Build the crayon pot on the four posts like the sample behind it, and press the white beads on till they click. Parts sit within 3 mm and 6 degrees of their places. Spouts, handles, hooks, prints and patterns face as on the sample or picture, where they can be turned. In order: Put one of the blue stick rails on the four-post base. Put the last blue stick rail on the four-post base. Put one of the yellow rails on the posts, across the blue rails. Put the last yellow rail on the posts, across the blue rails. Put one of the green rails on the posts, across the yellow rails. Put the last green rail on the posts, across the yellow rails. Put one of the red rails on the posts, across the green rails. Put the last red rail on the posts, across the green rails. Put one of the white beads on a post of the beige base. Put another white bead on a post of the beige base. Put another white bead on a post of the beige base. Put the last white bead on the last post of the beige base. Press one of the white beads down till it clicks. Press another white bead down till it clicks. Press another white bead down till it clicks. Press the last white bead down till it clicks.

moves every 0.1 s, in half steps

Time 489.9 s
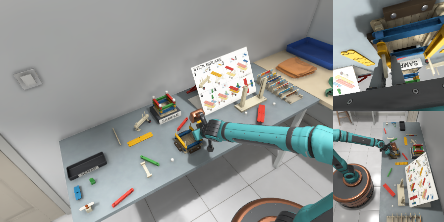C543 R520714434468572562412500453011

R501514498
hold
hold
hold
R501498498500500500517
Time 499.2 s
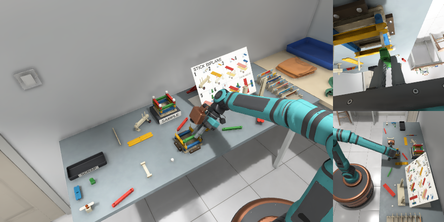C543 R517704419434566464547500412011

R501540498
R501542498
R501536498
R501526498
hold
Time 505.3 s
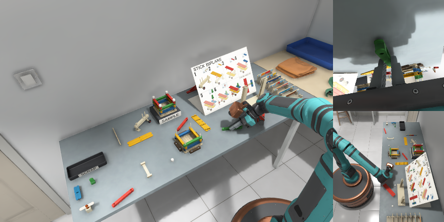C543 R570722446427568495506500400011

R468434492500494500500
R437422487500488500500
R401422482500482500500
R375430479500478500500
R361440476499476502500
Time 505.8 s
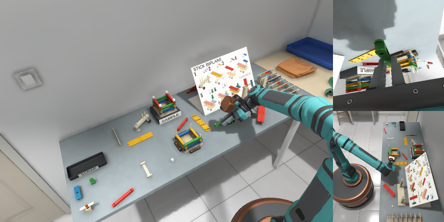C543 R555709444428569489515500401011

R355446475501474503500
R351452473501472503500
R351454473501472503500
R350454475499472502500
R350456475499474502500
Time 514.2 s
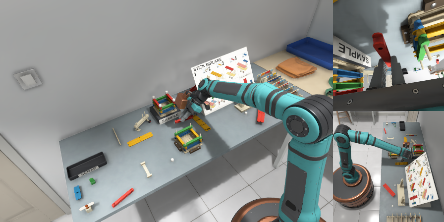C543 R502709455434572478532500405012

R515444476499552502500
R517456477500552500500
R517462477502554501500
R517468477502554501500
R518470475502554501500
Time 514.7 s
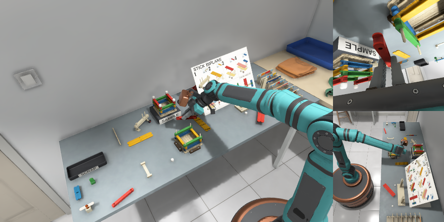C543 R505701451430571501498500400012

R518472475500552500500
R519474476500552500500
R521476477500552500500
R521476477501554498500
R522476475501554498500
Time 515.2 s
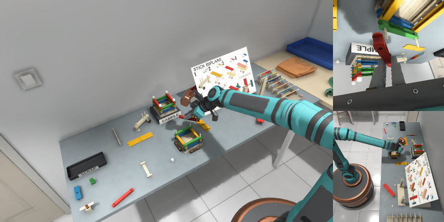C543 R509697447435572525464499407012

R522474475501554498500
R522476475502554501500
R524476476502552501500
R524478476502552501500
R525482475502552501500
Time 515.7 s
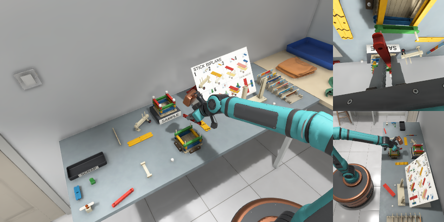C543 R513693443447572545435500424011

R525488475502554501500
R525496475502554501500
R522518475502550501500
R519536481502542501500
R514548487500528500500
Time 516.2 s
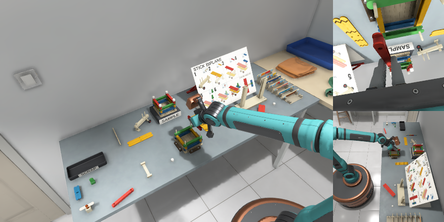C543 R517695438464571560414500449011

R508548493500516500500
R505532496
R504518497
hold
R503500499
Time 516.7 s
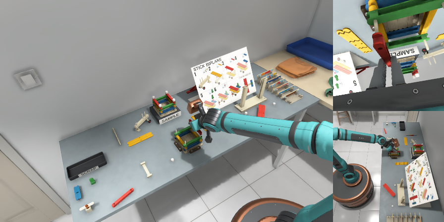C543 R518701438467571562412500453011

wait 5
R503498499
hold
hold
hold
R500498500500498500500
R500500500498498499500
R500504500
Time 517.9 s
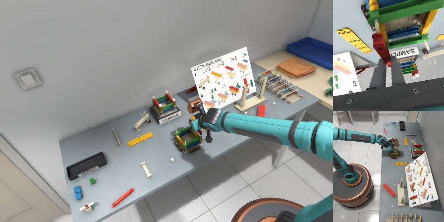C543 R518701438467572561412500452011

R500508500498498499500
R501512498
R501514498
R501524498
R501530498
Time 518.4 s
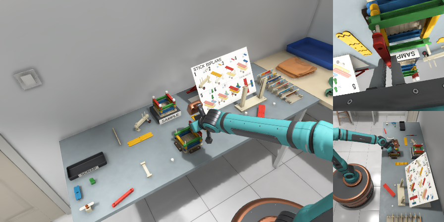C543 R518704438467572561412500452011

R501532498
R501524498
R503514499
hold
hold
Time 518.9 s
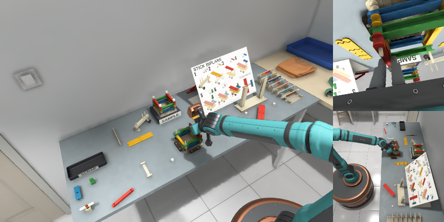C543 R518708438467572561412500452011

hold
R501498498500500500517
hold
hold
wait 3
R500484500
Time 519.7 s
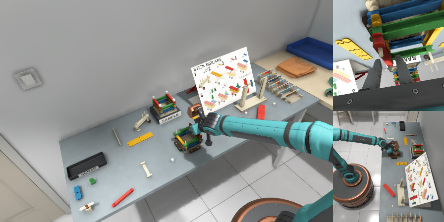C543 R518708438467572561412500452028

R499468497
R491442491502494501500
R481426481502488501500
R462426462502474501500
R441440444501464503500
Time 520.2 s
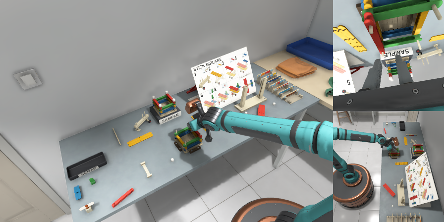C543 R514698435462572559416500446028

R426464429501454503500
R416482424501450503500
R413496420501448503500
R414506418501446503500
R415512417501446503500
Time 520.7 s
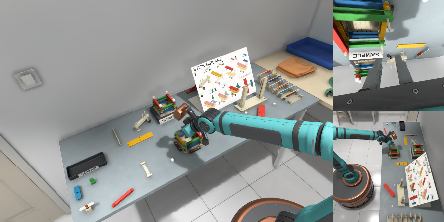C543 R499696421445571544438500422028

R415516417503446504500
R415516417503446504500
R415516417500446504500
R416516415500446504500
R416516415500446504500
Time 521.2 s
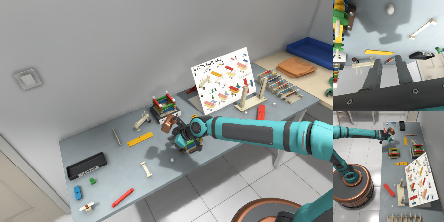C543 R483699406432570523468500405028

R418518416500446504500
R419516414500446504500
R421516415498446504500
R421516415498446504500
R421516415498446504500
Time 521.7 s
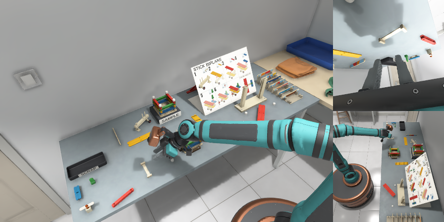C543 R467702390427568499502500400028

R421518415498446504500
R423518414498446504500
R423516414498446504500
R425518415498446504500
R425518415499446502500
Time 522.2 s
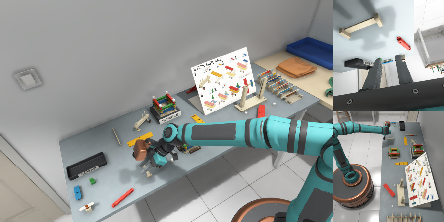C543 R452706374431567474536500407028

R427520416499446502500
R427522416499448502500
R429534420496452503500
R434544424496458503500
R449548443496470503500
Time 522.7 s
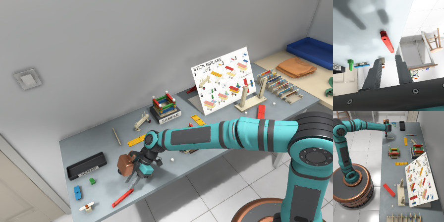C543 R438712359441566453563500422028

R466544462
R485528481
R495514493500496500500
hold
hold
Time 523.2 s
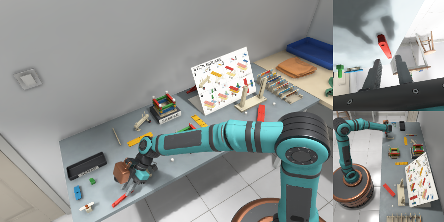C543 R435717356444566449567500426028

R503498499500500500500
hold
R503498499
R497504496
R492510494
R488522489
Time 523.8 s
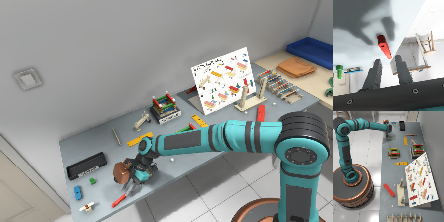C543 R435718356444566449567500426028

R483528484
R485530485
R489526487
hold
hold
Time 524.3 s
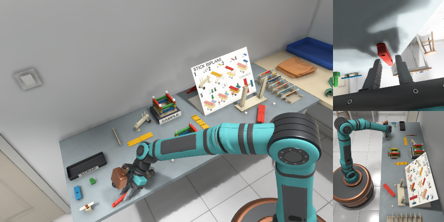C543 R432723353444566449567500426028

hold
hold
R502498501500500500472
hold
hold
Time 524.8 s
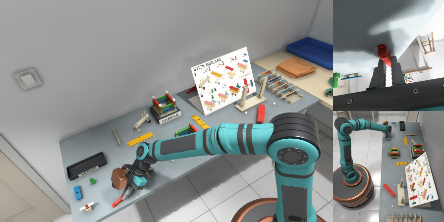C543 R432723353444566449567500426012

hold
R503496499
R503484499
R504470502500502500500
R513448514500510500500
R524432527500520500500
R540432544499532502500
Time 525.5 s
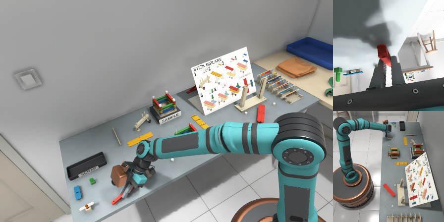C543 R433718354443566451565500424011

R551440557501542503500
R558456565502548501500
R563466569502552501500
R565472570500552500500
R564476572500552500500
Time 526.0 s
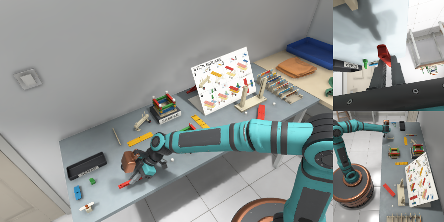C543 R443709366430565470539500408011

R565478570500552500500
R565478570501552498500
R566478571500552500500
R567478570502552501500
R569478570502552501500
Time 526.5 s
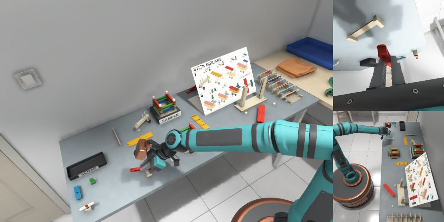C543 R455706379425565494507499400011

R568478572503552499500
R568478572501552498500
R568478572501552498500
R569478570500552500500
R572478570502552501500
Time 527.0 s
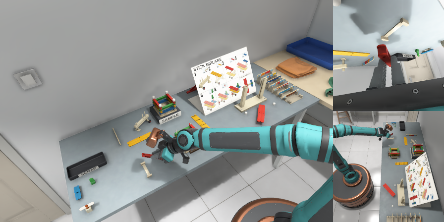C543 R468702393427566519474499404011

R572478570502552501500
R574476571502552501500
R573476572502554501500
R574478571501554498500
R574478571501554498500
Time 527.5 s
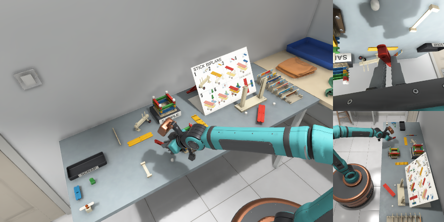C543 R481698406437565542443499418011

R575478572501554498500
R575480572503554499500
R576484570503552499500
R570498564503548499500
R561512555503542499500
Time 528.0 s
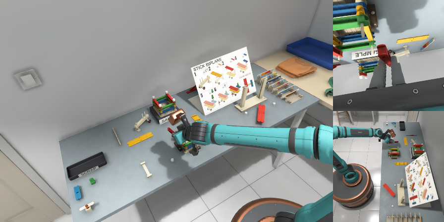C543 R495695418455566561419499441011

R545526540501530498500
R526534523
R513526509500510500500
R505516503500504500500
R503504499
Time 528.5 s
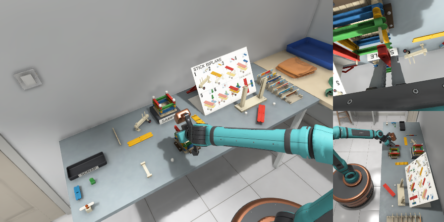C543 R500700424464566566412500452011

hold
hold
R499500497
R500504496
R500506496
R502510496
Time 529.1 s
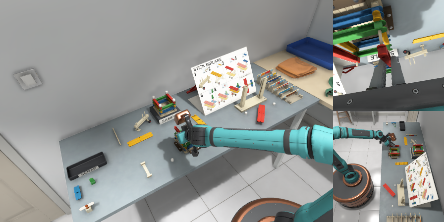C543 R500701423464566566412500453011

R501512498
R501514498
R501524498
R501532498
R503532499
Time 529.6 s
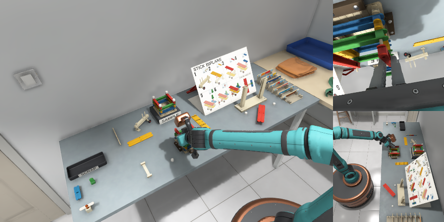C543 R500706423464566566412500453011

R502524501
hold
R501504498
R501500498
hold
hold
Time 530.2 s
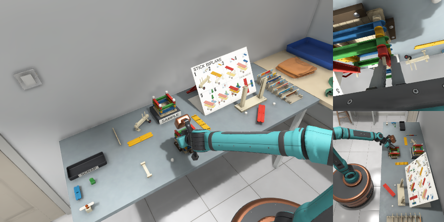C543 R500708423464566566412500452011

R503498499500500500517
hold
hold
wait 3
R501486498
R500474496500500500504
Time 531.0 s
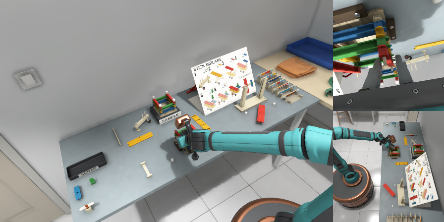C543 R500708423464566566412500452028

R495458484
R489454465500502500500
R478470434498506499500
R471496405496508498500
R462524383495510497500
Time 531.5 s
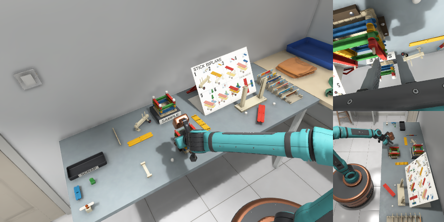C543 R498702416466566567411500454032

R459544376495510497500
R461558394496510498500
R466566419496508498500
R475562453
R485550481
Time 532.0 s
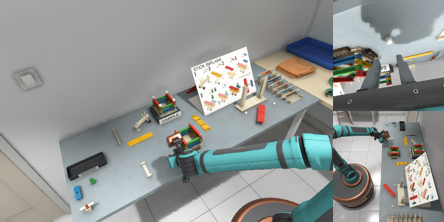C543 R490713397471568567408500460032

R493532496
R497516501
hold
hold
hold
R500504504
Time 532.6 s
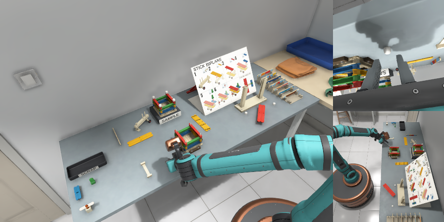C543 R489717397471569567408500460032

R497512510
R493522517
R491530522
R491530520
R495526518
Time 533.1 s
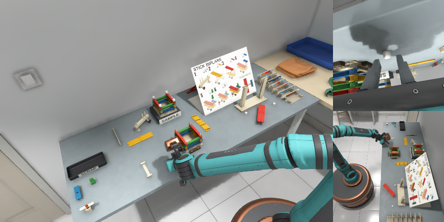C543 R488721399471569567408500460032

hold
R500508504
hold
hold
hold
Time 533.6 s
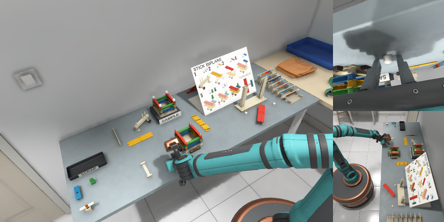C543 R487724401471569567408500460032

hold
R503498499500500500468
hold
hold
hold
R501490498
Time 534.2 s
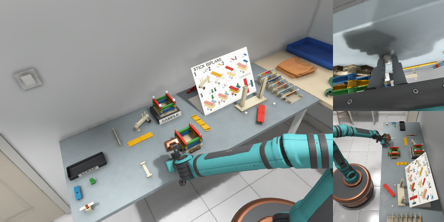C543 R488724401471569567408500460015

R501478498
R504454502
R509424505
R521400516500498500500
R540384528500496500500
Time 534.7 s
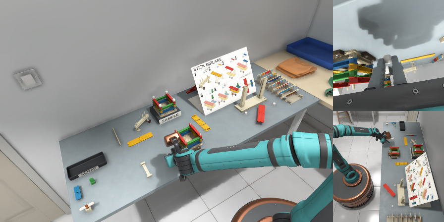C543 R489713402471569566409500460015

R561386543500492500500
R577398559502490501500
R583428562502490501500
R575460555502492501500
R555492541502494501500
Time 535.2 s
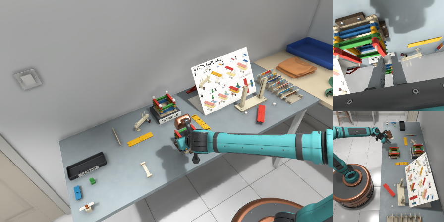C543 R502698412467569565411500454015

R535516523
R519524512
hold
hold
hold
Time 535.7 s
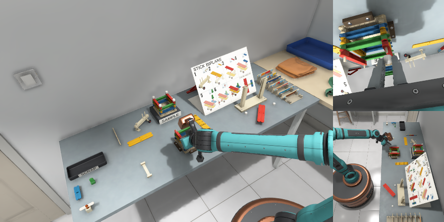C543 R505701414466568565412500453015

hold
R501502498
R501504498
R501508498
R501510498
R501512498
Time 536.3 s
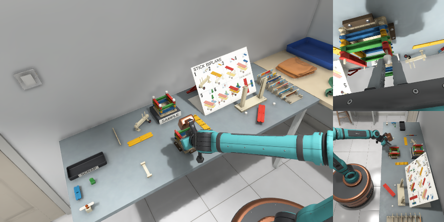C543 R505702414466568565412500453015

R501512498
R501512498
R501510498
hold
hold
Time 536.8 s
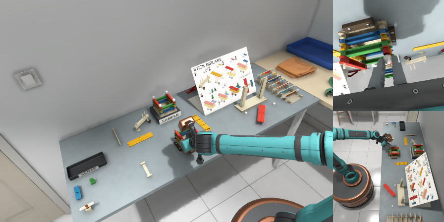C543 R505705414466568565412500453015

hold
R503500499500500500517
hold
hold
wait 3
R501486498
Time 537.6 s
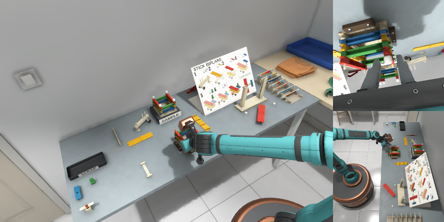C543 R505705414466568565412500453032

R504472500500500500492
R518454509500498500500
R539446521501494498500
R570456539500490496500
R598472554503486495500
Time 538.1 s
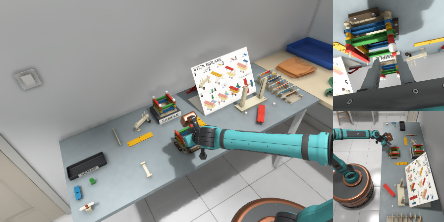C543 R509698416465569564413501451032

R618490567503486495500
R629504573504484493500
R629512573506484494500
R627514572506484494500
R624514570506484494500
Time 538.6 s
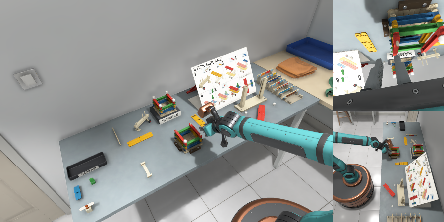C543 R532699429461569561419505442024

R621514566506486494500
R620514568506484494500
R622516569506484492500
R625516571506484492500
R629518573506484492500
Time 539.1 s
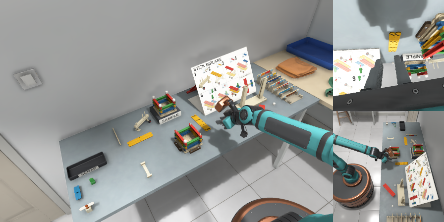C543 R555702442457569559425510434024

R632518575506484494500
R634518576506482494500
R634518576507482495500
R634516576507482495500
R632518575507482495500
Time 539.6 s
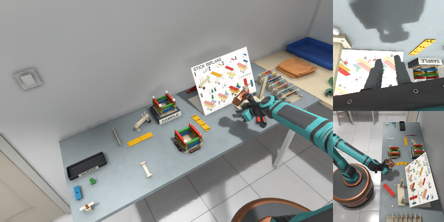C543 R580705456453568557434515427024

R630522575507482495500
R618528572507484495500
R596538562506486494500
R565544548505490496500
R532546530
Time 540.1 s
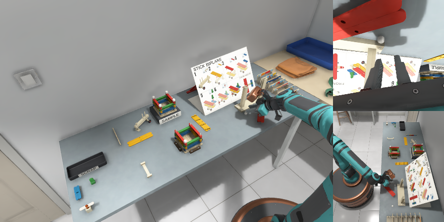C543 R601711470449567554442520421024

R509538516
hold
R497510501
hold
hold
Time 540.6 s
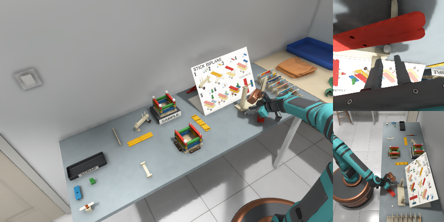C543 R602716472449567554443521421024

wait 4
R500496496
hold
hold
R496504500
R492510507
R486522513
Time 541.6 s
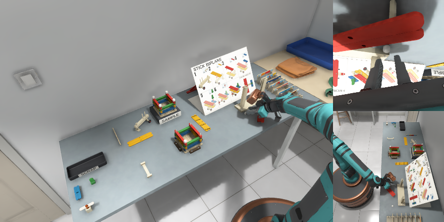C543 R601717472449567554443521421024

R484528517
R485528515
R489524512
R494514506
hold
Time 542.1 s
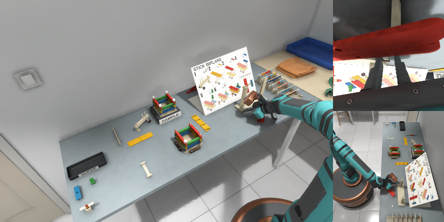C543 R599722475449567554443521421024

hold
hold
R501498498500500500476
hold
hold
